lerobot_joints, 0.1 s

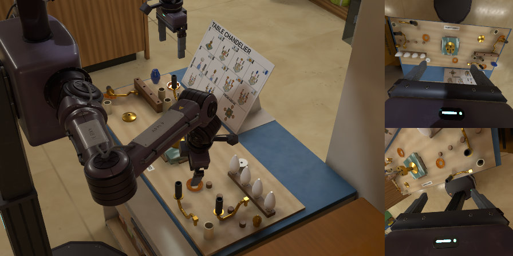R joints 68 103 -62 128 -78 26 139, 330 -334 1066, 6 40 -92, -31 -87 -39, 110. L joints 162 -3 -139 96 -24 67 -162, 444 -16 1250, 0 0 -100, 0 100 0, 110. Torso joints 791. Base. Camera -199 -1228 2022, 40 67 -62, 86 -50 1
{"right_j1.pos": 68.3, "right_j2.pos": 102.5, "right_j3.pos": -62.3, "right_j4.pos": 127.7, "right_j5.pos": -77.6, "right_j6.pos": 26.4, "right_j7.pos": 139.1, "right_grip.pos": 100, "left_j1.pos": 162.5, "left_j2.pos": -3.2, "left_j3.pos": -139.0, "left_j4.pos": 95.6, "left_j5.pos": -24.0, "left_j6.pos": 67.2, "left_j7.pos": -162.1, "left_grip.pos": 100, "t1.pos": 790.7, "forward.pos": 0.0, "left.pos": 0.0, "turn_left.pos": 0.0}

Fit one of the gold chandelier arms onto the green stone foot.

{"right_j1.pos": 72.4, "right_j2.pos": 95.9, "right_j3.pos": -68.6, "right_j4.pos": 129.0, "right_j5.pos": -77.3, "right_j6.pos": 22.5, "right_j7.pos": 142.1, "right_grip.pos": 100, "left_j1.pos": 162.6, "left_j2.pos": -3.2, "left_j3.pos": -139.0, "left_j4.pos": 95.4, "left_j5.pos": -24.0, "left_j6.pos": 67.5, "left_j7.pos": -162.1, "left_grip.pos": 100, "t1.pos": 789.2, "forward.pos": 0.0, "left.pos": 0.1, "turn_left.pos": 0.0}
